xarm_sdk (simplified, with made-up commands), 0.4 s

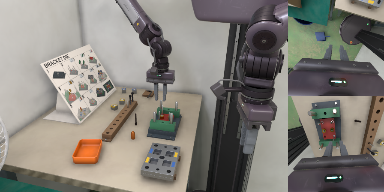R 57 -282 116, -1 1 -100, 38 -92 -1, 22. L 299 139 186, 1 0 -100, -86 -50 0, 24. Camera 841 251 531, -72 -57 -39, -62 79 -1
right.set_servo_cartesian([57.1, -281.7, 116.4, -179.5, 0.1, 22.5])
right.set_gripper_position(173)
left.set_servo_cartesian([298.8, 138.6, 185.9, -179.8, -0.3, -59.7])
left.set_gripper_position(186)

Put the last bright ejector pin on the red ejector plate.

right.set_servo_cartesian([63.3, -360.1, 125.6, -179.6, 0.0, 22.5])
left.set_servo_cartesian([298.6, 138.8, 186.0, -179.8, -0.3, -59.7])
